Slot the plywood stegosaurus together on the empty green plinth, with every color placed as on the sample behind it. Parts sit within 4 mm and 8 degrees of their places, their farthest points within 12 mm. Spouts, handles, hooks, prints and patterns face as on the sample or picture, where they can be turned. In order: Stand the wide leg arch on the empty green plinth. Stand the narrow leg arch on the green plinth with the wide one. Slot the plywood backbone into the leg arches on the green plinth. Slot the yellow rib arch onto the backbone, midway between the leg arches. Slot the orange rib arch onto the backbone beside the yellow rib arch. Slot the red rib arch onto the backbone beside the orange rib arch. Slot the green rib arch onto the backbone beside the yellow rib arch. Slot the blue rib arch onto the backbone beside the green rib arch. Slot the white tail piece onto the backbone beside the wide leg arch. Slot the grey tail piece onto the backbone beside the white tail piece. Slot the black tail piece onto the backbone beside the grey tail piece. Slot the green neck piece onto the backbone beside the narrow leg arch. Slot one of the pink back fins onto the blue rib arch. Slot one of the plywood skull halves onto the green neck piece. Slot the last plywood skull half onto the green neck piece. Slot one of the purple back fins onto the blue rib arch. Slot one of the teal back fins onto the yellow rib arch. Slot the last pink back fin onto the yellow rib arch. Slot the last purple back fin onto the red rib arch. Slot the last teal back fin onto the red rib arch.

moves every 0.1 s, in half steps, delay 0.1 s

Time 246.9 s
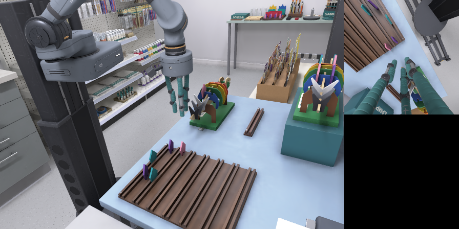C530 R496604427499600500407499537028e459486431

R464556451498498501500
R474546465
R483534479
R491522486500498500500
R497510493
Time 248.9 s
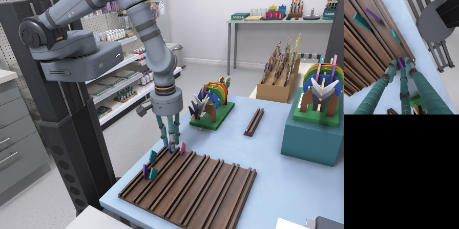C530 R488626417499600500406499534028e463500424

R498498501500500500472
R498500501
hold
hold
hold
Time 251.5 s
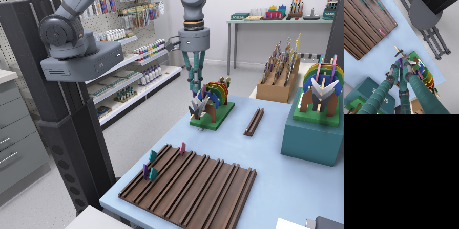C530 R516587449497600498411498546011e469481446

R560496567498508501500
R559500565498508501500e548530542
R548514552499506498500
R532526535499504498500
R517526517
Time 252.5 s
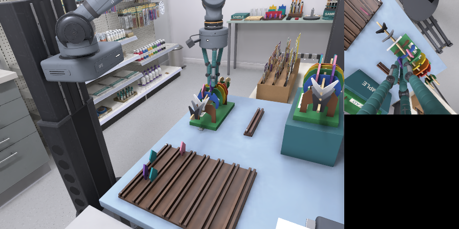C530 R531592464496600497415498552011e483490456

hold
R499506498504500500500
R500512496506500500500
R500514496
R502516499
R501514502
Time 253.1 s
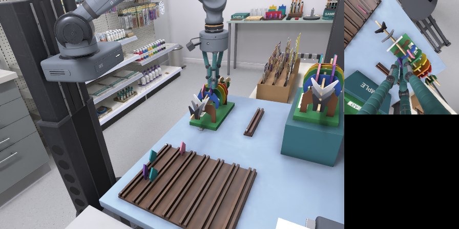C530 R531596464496600500415497552011e483492455

R501512502
hold
hold
hold
hold
R500502500
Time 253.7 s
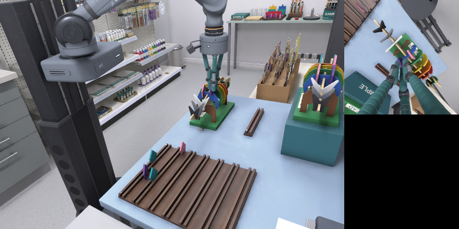C530 R531597464497600500415497552011e484493455

R500506500
R500508500
R500508500
R500506500
hold
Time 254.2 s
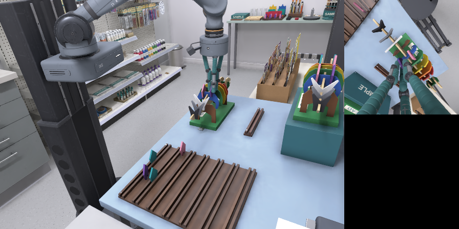C530 R531599464496600500415497552011e484493455

hold
hold
R501506497504498505500
R503510497508498510500
R504512499507500508500
R502512499504500505500
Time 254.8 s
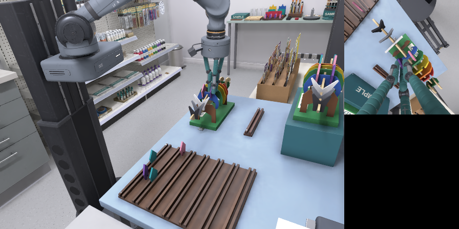C530 R531600464492600504415491551011e488496453

R500506500501500502500
hold
hold
R496498501495500491500
R493496503490500485510
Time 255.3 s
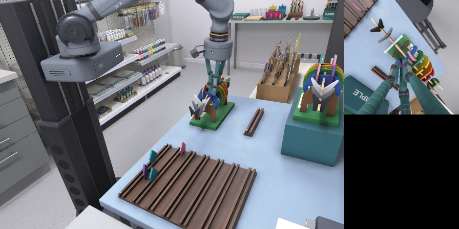C530 R532601464491600504415491551011e487496454

R493494503493500488507
hold
hold
hold
R500490500
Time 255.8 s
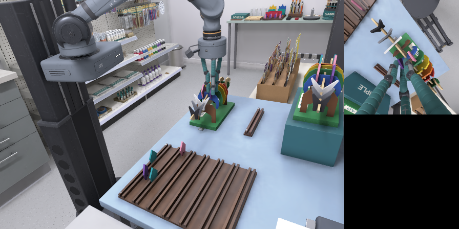C530 R531601464499600500414499552018e483494455

R500476500
R500458500
R496444495
R472450472
R448466447500500500510
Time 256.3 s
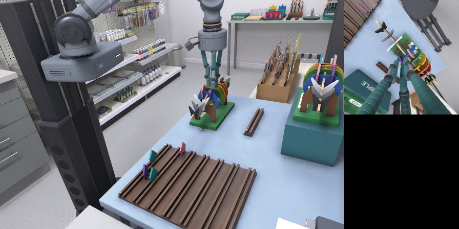C530 R530590463499600500414499551018e478486453

R435494431
R431520426e449490455
R432532428e451502456
R430534428e456500459
R430534428
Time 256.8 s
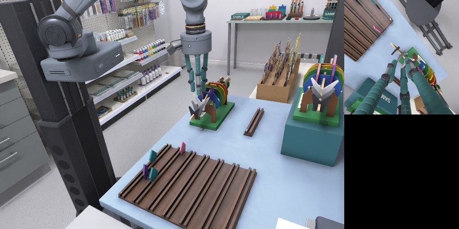C530 R513592446499600500414500551028e466483443

R432534428
R432536428
R432538428
R432536428
R432536428
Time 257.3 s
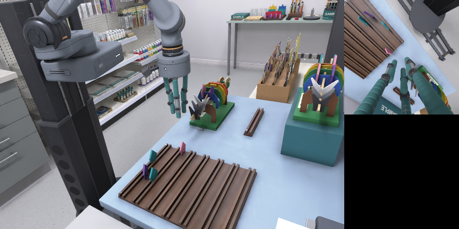C530 R492603424499600500414499551028e455484429

R430538428
R433540431
R446538443e474524461
R460536457
R476530475
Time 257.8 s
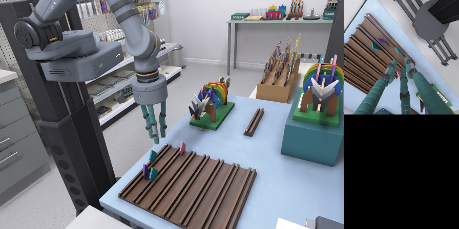C530 R475613407499600501414499551028e448489417

R489522487
R498512494
R499504498
hold
hold
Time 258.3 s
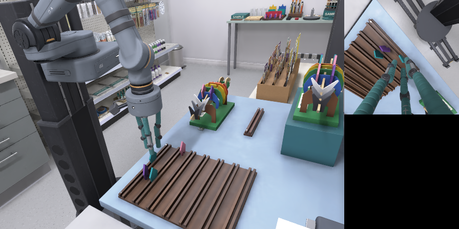C530 R472618404499600501414499551028e448491416

R500498500
hold
R498508501
R498520501
R500526500
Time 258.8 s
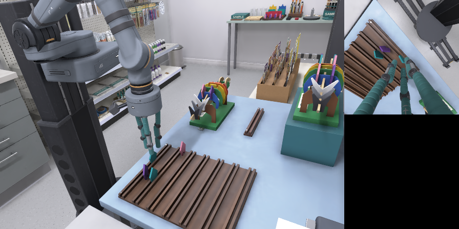C530 R472618404499600500414499551028e448492416

R502524499
R500524500
R500524500
R500518500
R502510499
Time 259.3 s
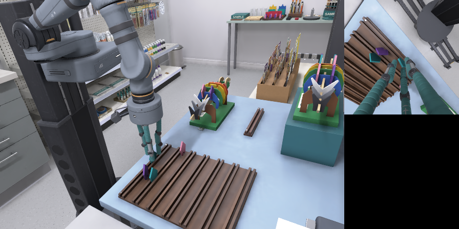C530 R472626404499600501414499551028e451498414

hold
hold
R501500502500500500472
hold
hold
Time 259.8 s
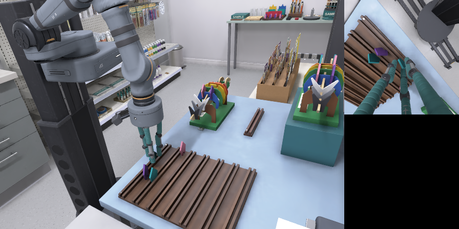C530 R472626404499600501414499552022e452498414

hold
hold
hold
hold
hold
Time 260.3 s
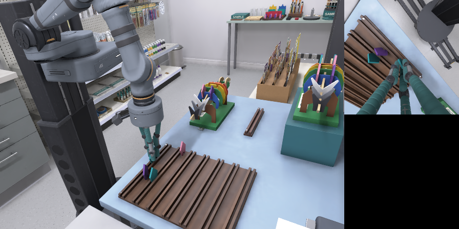C530 R472626404499600501414499551011e452498414

R499490498
R500480500
R498466501
R502452506
R520446531
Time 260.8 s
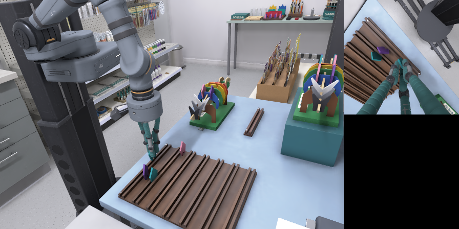C530 R473619405499600500414499552011e449492416

R540446555
R549450567e513470551
R551456566e512476549
R548456565e513480544
R548456563
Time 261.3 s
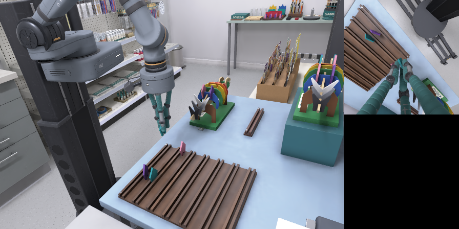C530 R485605421499600500414499551011e452484429

R546456564
R548456565
R548458565
R548458563
R548460565
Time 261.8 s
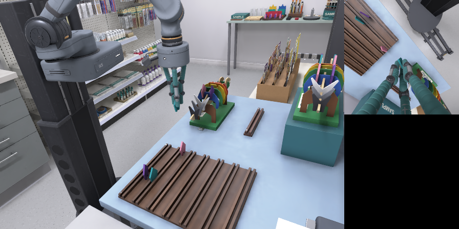C530 R498593439499600500414499552011e456478439

R549464567
R552468568
R552470568500500500500
R552470568
R552472568500500500500
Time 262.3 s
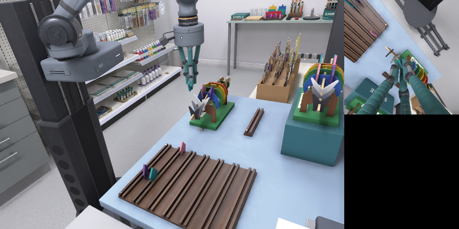C530 R513584458498600500414499552011e465478449

R552478570e536516538
R553486572500500500500
R552502570
R549518567
R536532550
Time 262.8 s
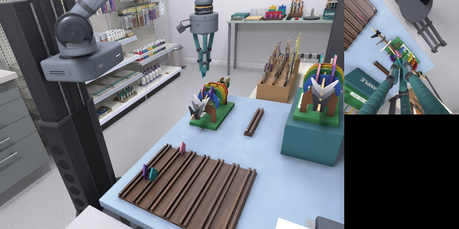C530 R527582477497600499414498552011e478484461

R524540529
R511534511
R503522503
R500512500
hold
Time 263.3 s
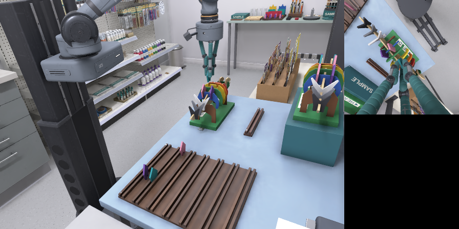C530 R530590481498600499414499552011e482489464

hold
hold
R502504499501500502500
R502510499
R502514499501500502500
R500514500
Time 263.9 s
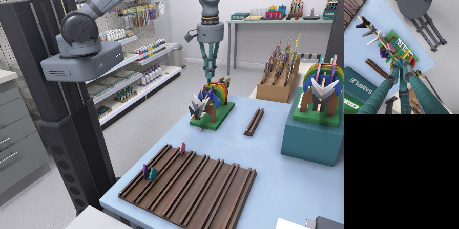C530 R531592481497600500414497552011e483490464

R500514500
R499512498
hold
R500502500
hold
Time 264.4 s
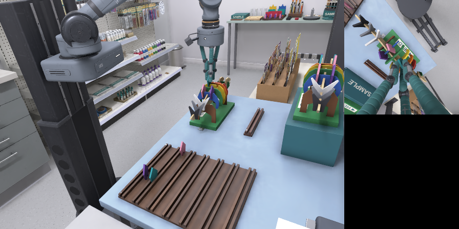C530 R531594481497600500414497552011e484491464

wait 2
R500502500
R500504500
R500506500
R500508500
R500508500
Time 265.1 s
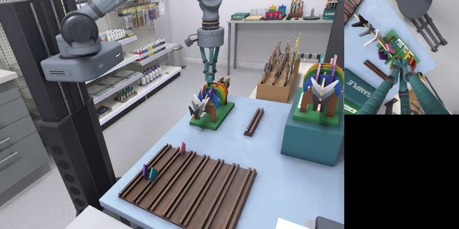C530 R531595481497600500414497552011e484492464

hold
hold
hold
R498502501499500496500
R494504502496500491500
R493502503494500489500
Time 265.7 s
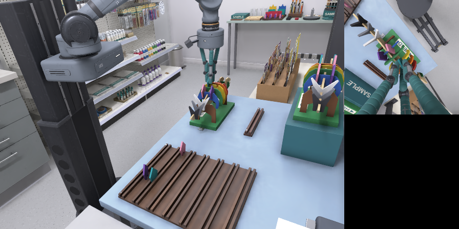C530 R530596481499600499414499552011e482492465

R493502503495500491500
R497506503498500494500
R499508503499500496500
R500508500
R500508500
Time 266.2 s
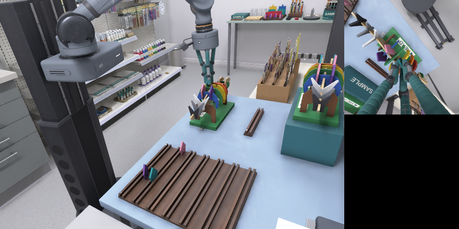C530 R529598481506600496415507551011e479491466

R500506500500500500500
hold
hold
R503502497504500509500
R507498495508500516510
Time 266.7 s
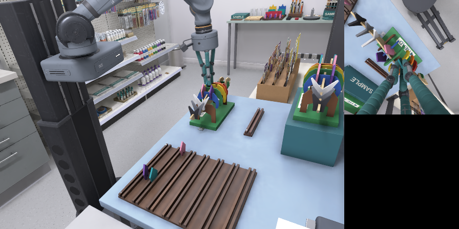C530 R529598481505600496414507551011e481492466

R507498497507500512507
hold
hold
R498498501500500500500
R502490499
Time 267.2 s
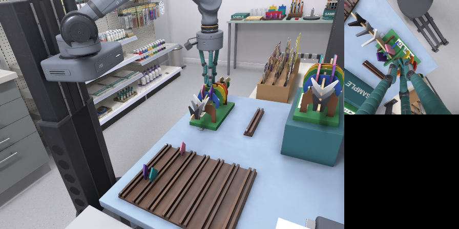C530 R530598481498600500414499551018e484493465

R502478499
R500460500e485482495
R495446493e481476490
R483448466
R471462434500498500510
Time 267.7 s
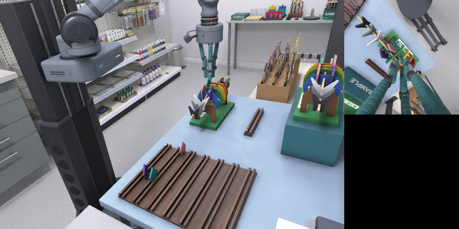C530 R530588479498600500414499551018e480487462

R461488414
R457508409
R458522411
R459526415500498500500
R458528413
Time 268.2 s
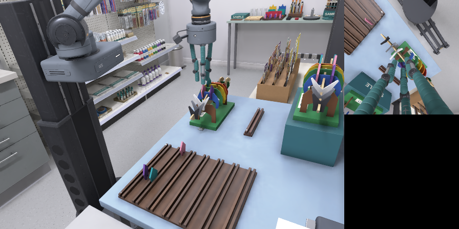C530 R519588456499600500414499550028e470482448

R460528411
R460528411500498500500e474510450
R461532414e475514452
R461542421e483518455
R463554424
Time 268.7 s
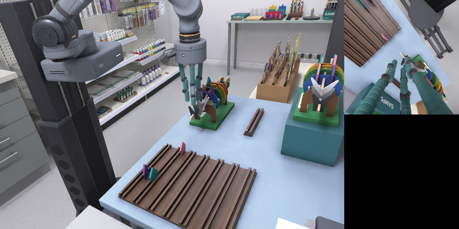C530 R507596432499600501413499549028e463485434

R469562429497498499500
R471564434
R476558447
R481548460
R489536476
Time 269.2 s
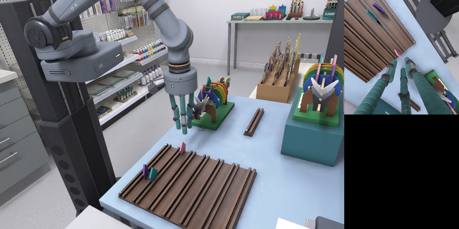C530 R499613415499600500412499548028e463494424

R495524487
R498510494
hold
hold
hold
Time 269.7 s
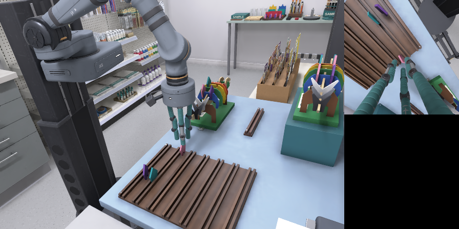C530 R497617413499600500412499548028e464496422

R502502499
R501510497
R499520498
R500524500
R501524502
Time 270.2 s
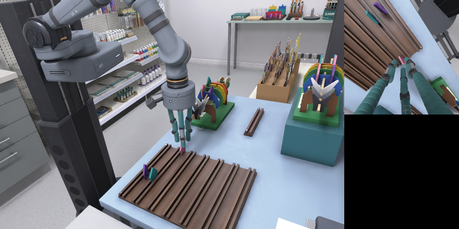C530 R497621412499600500412499548028e465499422

R500524500
R500524500
R500516500
R500510500
hold
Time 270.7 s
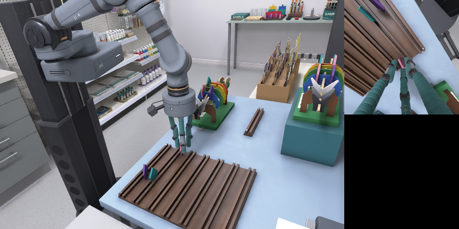C530 R497626412499600500412499548028e467503421

R500502500
R500500500500500500472
hold
hold
hold
hold
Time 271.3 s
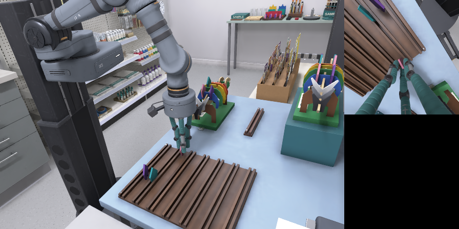C530 R497626412499600500412499548012e467503421

hold
hold
hold
R500492500
R500480500
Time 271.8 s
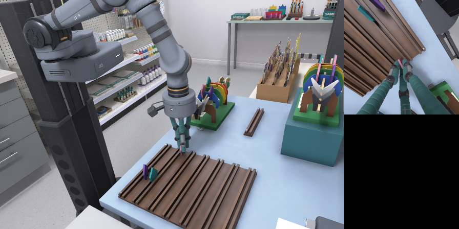C530 R497626412499600500412499548011e467502421

R500462500e484474504
R502446506e482466509
R514434525e489458521
R528428545e496458534
R534426556
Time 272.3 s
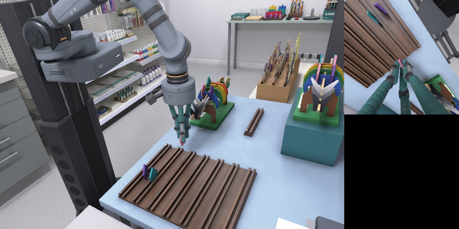C530 R500612416500600500412500548011e463492426

R534428556
R534432556501502502500
R536434555
R539442562500502500500
R541452568
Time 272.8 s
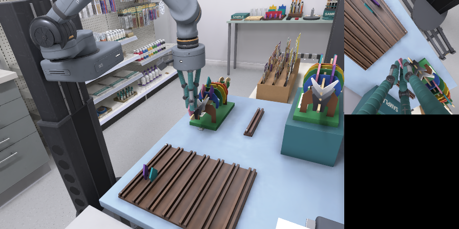C530 R510593431499600500413499549011e464482437

R545462573500502500500
R548468576
R551470577500502500500
R549472578
R547478578e536514544
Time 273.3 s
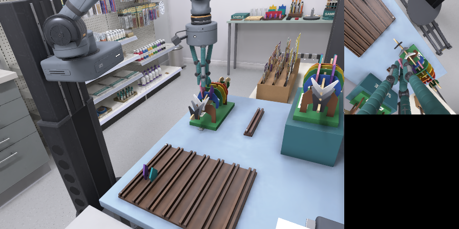C530 R523583452499600499414499551011e473481448

R549486578500502500500
R549500578
R547514574
R537532557501502497500
R522542535501502497500
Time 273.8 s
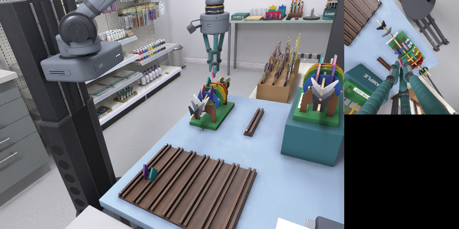C530 R536582473498600499414499552011e484488461

R509536514
R503524503
R501512502
hold
hold
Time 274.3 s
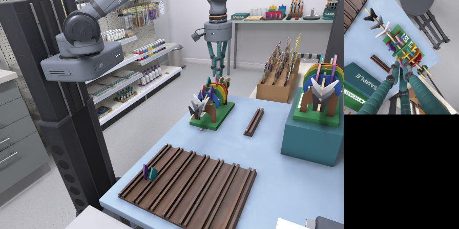C530 R538590476499600499415500552011e487491462

hold
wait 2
R499506498
R499512498
R500514500
R502514499
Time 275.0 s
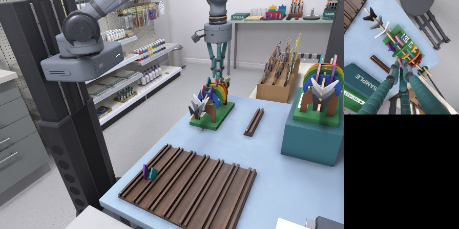C530 R538591476499600499415500552011e487492462

R500514500
R500512500
hold
hold
hold
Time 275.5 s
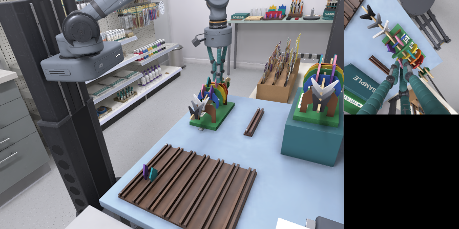C530 R538594476499600499415500552011e488493462

R500502500
hold
R500504500
R500506500
R500508500
R500506500
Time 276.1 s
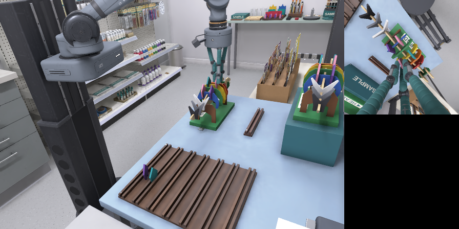C530 R538595476499600499415500552011e488494462

R500504500
hold
hold
hold
R502502499502500506500
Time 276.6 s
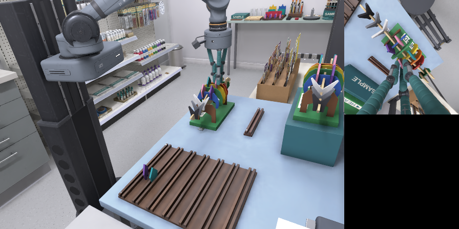C530 R538596476499600499415500552011e488494462

R504504499505498509500
R504506499505498509500
R504506499505500507500
R502506499504500505500
R502508499
